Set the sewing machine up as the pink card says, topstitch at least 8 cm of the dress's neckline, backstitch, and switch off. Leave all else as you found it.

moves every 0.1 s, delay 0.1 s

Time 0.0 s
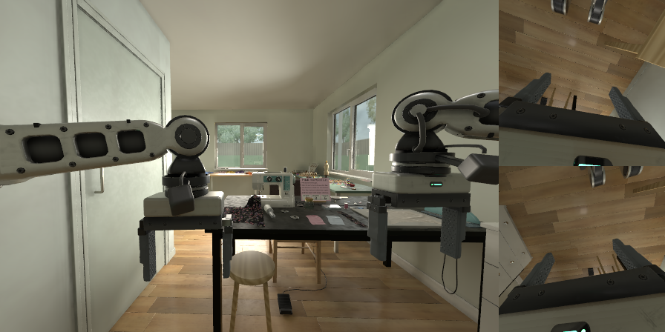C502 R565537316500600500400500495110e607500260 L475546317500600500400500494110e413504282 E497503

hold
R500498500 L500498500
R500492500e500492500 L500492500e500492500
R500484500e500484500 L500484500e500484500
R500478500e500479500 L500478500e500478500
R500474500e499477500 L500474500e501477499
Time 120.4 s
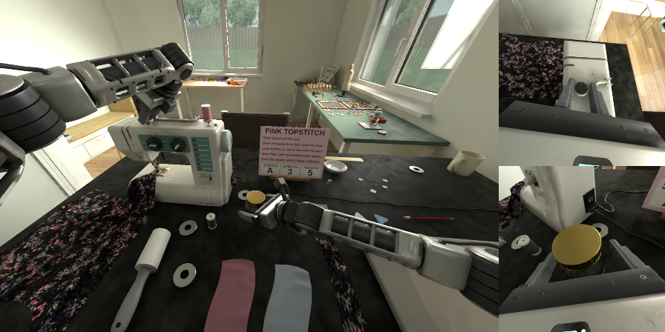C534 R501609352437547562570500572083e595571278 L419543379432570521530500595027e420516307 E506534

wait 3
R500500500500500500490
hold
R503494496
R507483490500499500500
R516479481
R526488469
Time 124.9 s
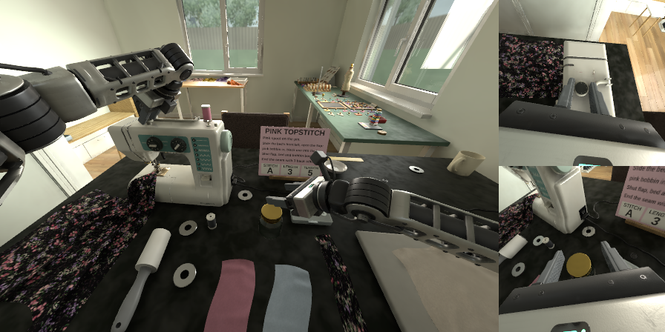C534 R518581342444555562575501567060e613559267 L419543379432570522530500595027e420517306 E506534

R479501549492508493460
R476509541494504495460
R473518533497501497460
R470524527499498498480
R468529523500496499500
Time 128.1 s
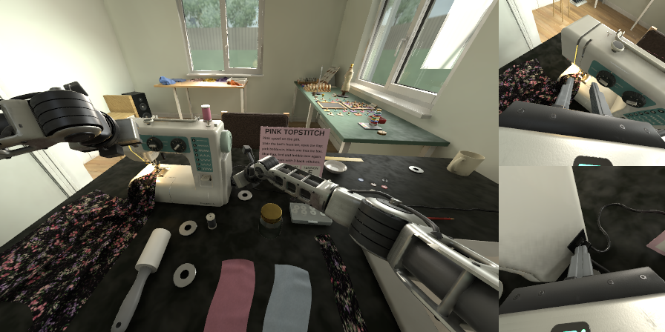C534 R485607383451567555574499567000e557562296 L416555354473558577594500534031e377526269 E506534

L494555498507525502500
L491551506505521502500
L487545515503516502500
L483538524501512502500
R498499502 L482533530500508502500
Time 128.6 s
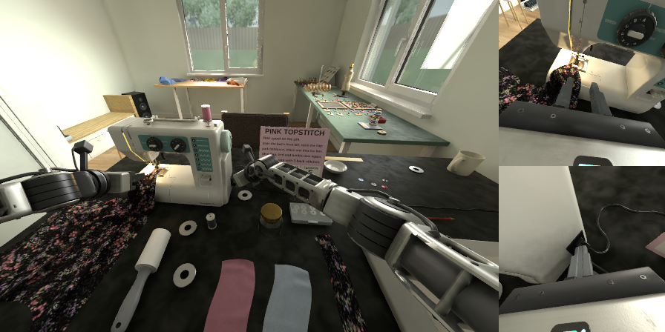C534 R485607384450567555574500567000e556561297 L410581356502550586600502496031e371535250 E506534

L481531532500506502500
L485524524500505501500
L492512512
hold
hold
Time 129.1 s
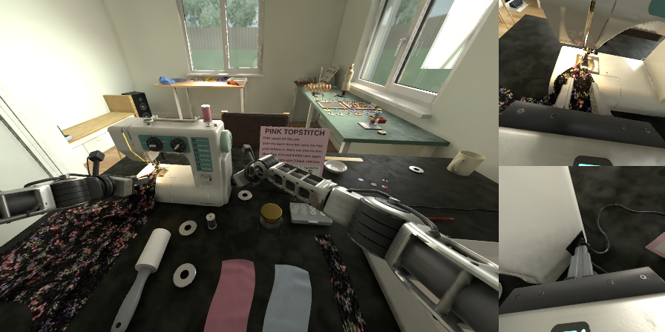C534 R485607384450567555574499567000e556561297 L403593367509550586599505487031e373536259 E506534

L500500501
hold
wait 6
R503492495 L499500500500500500469
R508484488501499502500
R512472488504495506500
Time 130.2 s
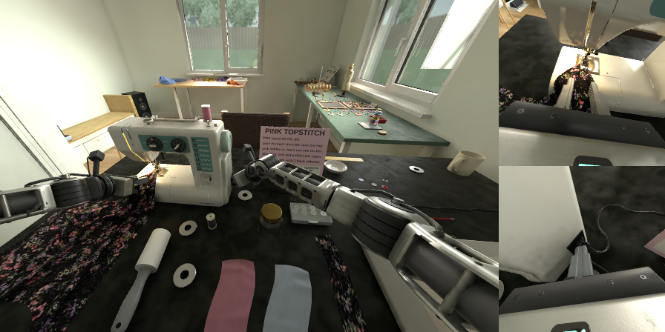C534 R486605382450567555574500568000e557561296 L403593368509550586599504487013e373536259 E506534

R513464492508490511500
R513455496511485515500
R513450499512483517500 L501501501
R512448500513483517500 L503504506
R508453500513484516500 L505507511
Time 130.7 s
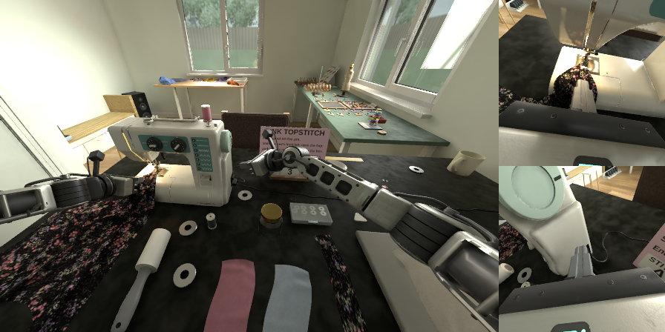C534 R493583379425543550557502582000e575562293 L404593368509550586599504487000e373536259 E506534

R497467501509488512500 L504508512
R484482501505493507500 L504507510
R477493501 L502507506
R479498502501499501500 L501506502
R484500502 L500506500
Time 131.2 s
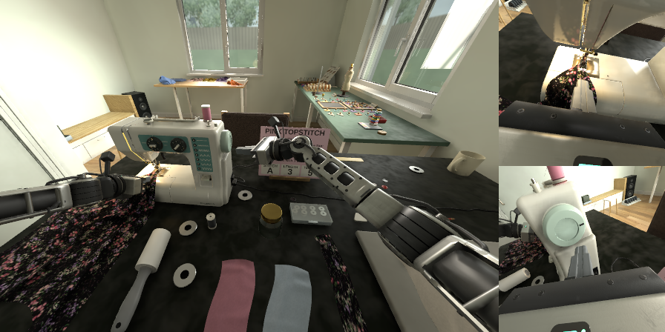C534 R488570380413526542544500590000e570565293 L405597373509550586599504487000e375537266 E506534

R489500501 L500505500
R494500501 L500504500
hold
hold
hold
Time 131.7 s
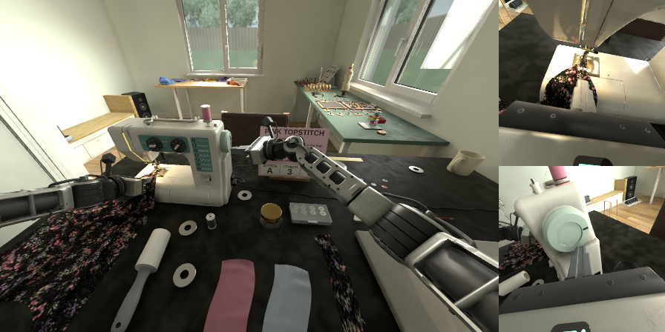C534 R484570381413525542544500590000e566564295 L405597373509550586599505487000e375538266 E506534

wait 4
R498496510 L499503500
R499491518 L499502500
R497483517 L499502501
R497478511 L499502501
R496475501
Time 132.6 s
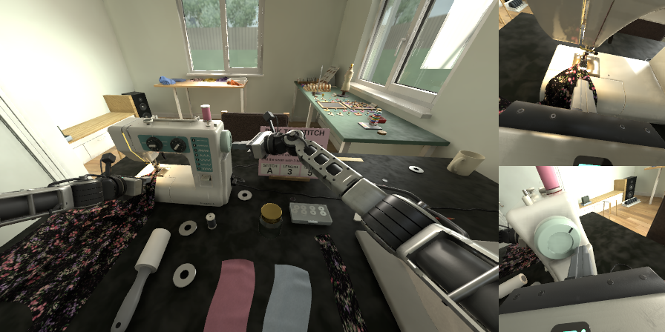C534 R485567386413526542544500590000e562560297 L405597373509550586599504487000e375538266 E506534

R495475492 L498502500
R494481482
R493489476 L497502500
R493501474500499500500 L497502500
R493511476 L497502500
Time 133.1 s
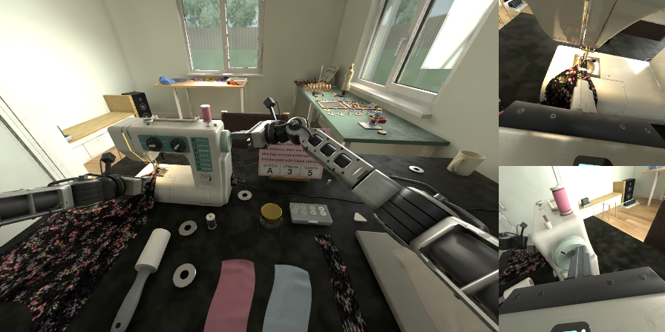C534 R485557381413525543545500590000e568557297 L405597373509550586599504487000e375538266 E506534

R493520482 L497502500
R494526490 L496502500
R495528501 L496502500500500500500
R497526511 L497502501
R497519519 L498502501
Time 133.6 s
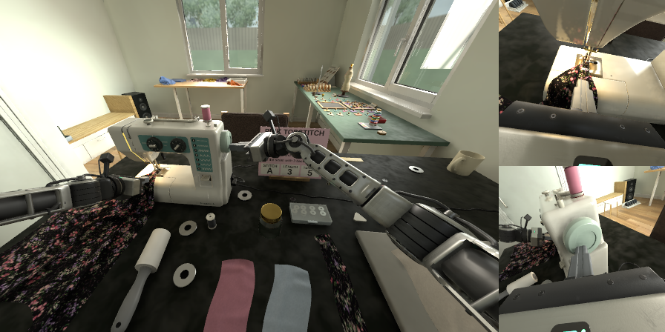C534 R484565375413525543544499590000e572563294 L404597373509550586599505487000e375538266 E506534

R498509523 L498502501
R498498523 L498502501
R498489521 L498502502
R497481514 L498502502
R496476506
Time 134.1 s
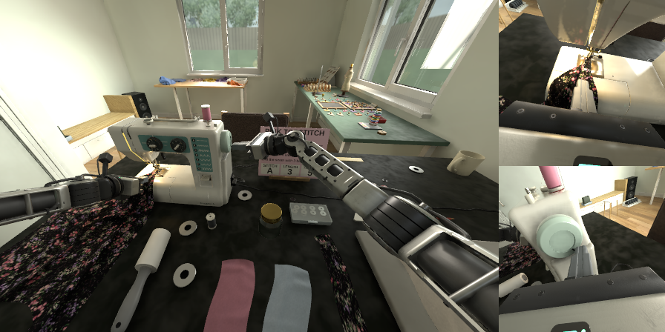C534 R485568385413526542543500590000e562560297 L403597374509550586599505487000e375538266 E506534

R495475495 L498502501
R494478486 L498502501
R493486478 L499502501
R493496474
R493508474
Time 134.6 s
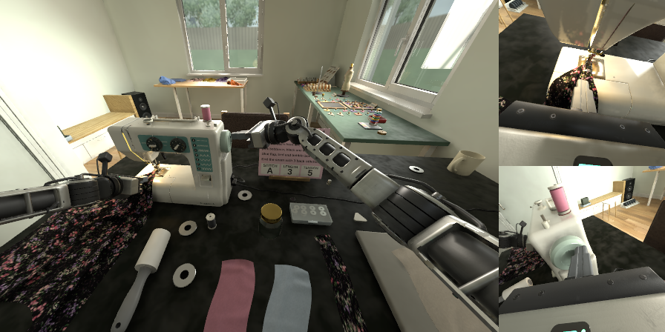C534 R485558382414526543545499589000e568556297 L402597374509550586599505487000e375538266 E506534

R493517479
R494525488
R495528497
R496527508 L499502501
R497521517
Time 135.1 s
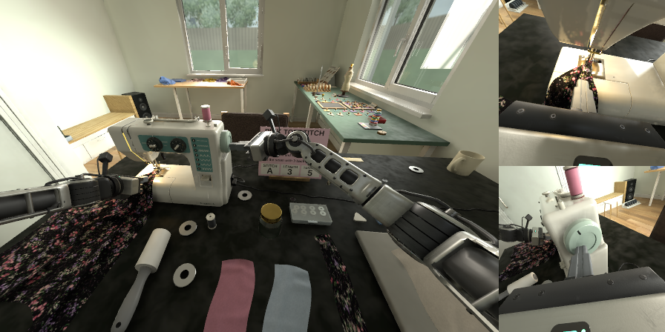C534 R484565375413525543544499590000e573563294 L402597374509550586599505487000e375538266 E506534

R498511523
R498501524
R497491521
R497483516
R496477507
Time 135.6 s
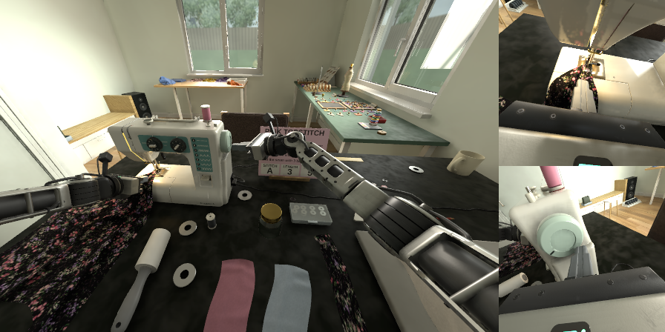C534 R485568385413526542543500590000e563560297 L402597374509550586599505487000e375538266 E506534

R495474498
R494477488
R493483480 L500502501
R493493475
R492504474 L500502501
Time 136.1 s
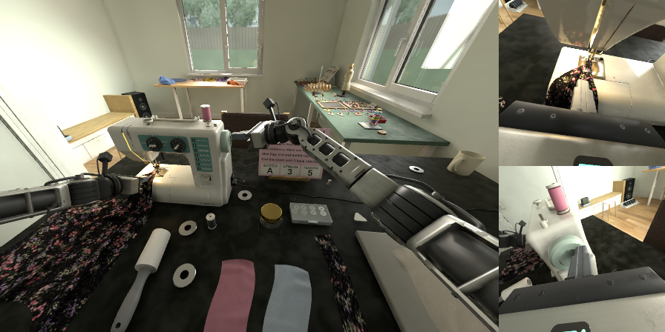C534 R485558383414526543545499590000e567556297 L402597374509550586599505487000e375538266 E506534

R493515477 L499502501
R493523484 L499502502
R495527494
R496528505
R497523515
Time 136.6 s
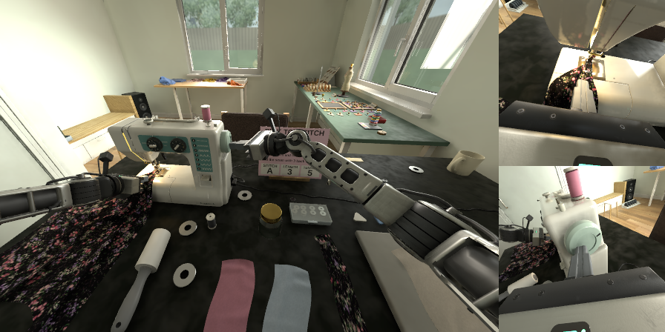C534 R484564375413525543544499590000e573562294 L402597375509550586599505487000e375538267 E506534

R498515521
R498504524
R498496523
R497495515
hold
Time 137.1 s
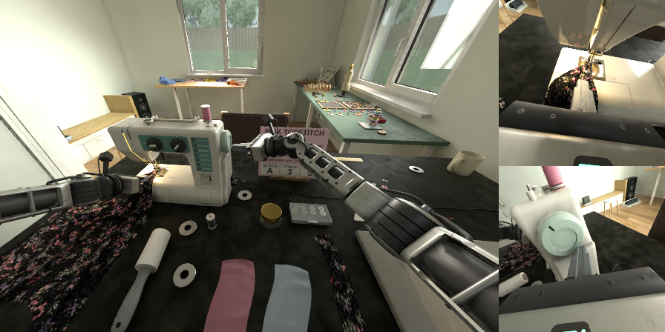C534 R485569384413525542543500590000e563561296 L402597375509550586599505487000e375538267 E506534

hold
R497501502
R497499502
R497491505
R497481506
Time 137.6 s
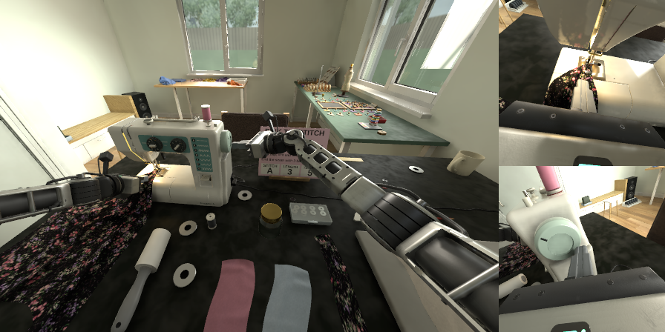C534 R485568386413526542543500590000e562560297 L402597375509550586599505487000e375538267 E506534

R496475500
R494475491
R493481482
R493490475 L499501500
R492501473
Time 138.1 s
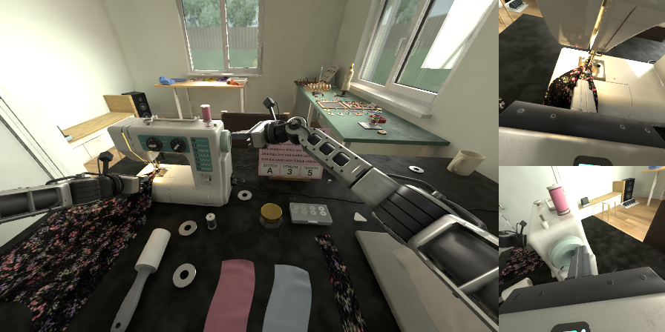C534 R485558383414526543545499589000e566556297 L402597375509550586599505487000e375538267 E506534

R492512475
R493521482
R494527490 L499501501
R495528502
R496526512 L498501502
